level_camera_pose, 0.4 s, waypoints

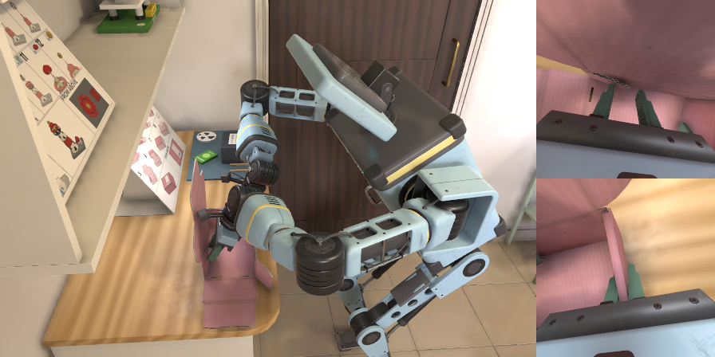R -115 893 1017, -49 87 -2, -5 0 100, 9. L -155 867 866, -47 88 3, -5 -6 100, 36. Base. Camera 915, 0 58 81, 100 0 0
R471723504451587498495500600009 L461717466453588503495494600036 B500500500

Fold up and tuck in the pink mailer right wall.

R471725504450587497494500600009 L466716464456590505496492600036
